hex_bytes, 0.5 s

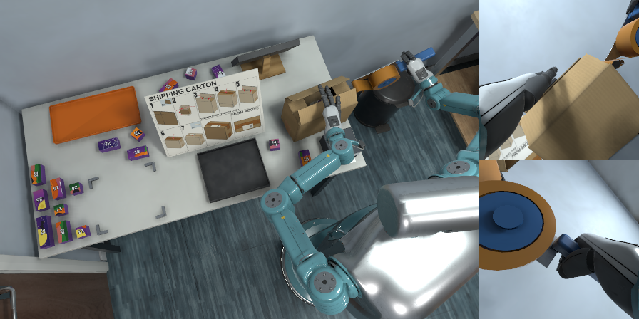R 625 1239 813, -23 36 90, -54 -82 19, 0, tips 15 63 103, 21 39 73, 5 36 68. L 305 1240 558, -9 88 47, 16 48 -86, 30, tips 55 -104 74, 26 -144 97, 4 -153 102. Base. Camera 2226, -1 96 30, 100 1 0

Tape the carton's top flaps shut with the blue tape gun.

82A8057F38148207C7FFF8008008008008008008008008007FC85B8B0800800800AF5800800800800800800800800800800800800
